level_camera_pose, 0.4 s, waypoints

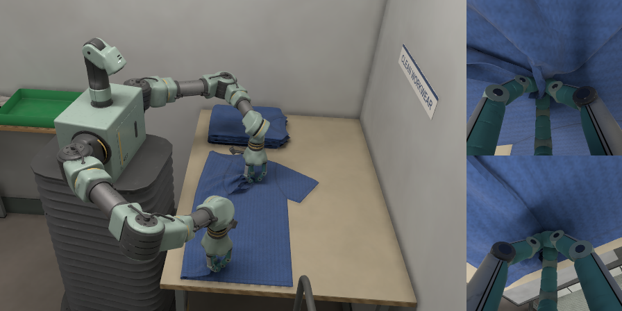R -12 1117 957, -1 100 0, 44 0 -90, 0, tips 0 -6 147, 6 -2 146, 3 7 145. L 121 1116 1405, 0 100 0, -28 0 96, 4, tips 0 6 147, 10 -8 147, -8 -7 147. Base. Camera 1936, 2 58 81, 100 -4 0
R497779489499600500544500410000t500500500i500500500m500500500 L530779601500600500472500596004t500500500i500500500m500500500 B500500500

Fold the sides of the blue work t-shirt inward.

R497779489499600500544500410042t500528480i466486471m525477473 L530779601500600500472500596033t500472480i468520472m531521472
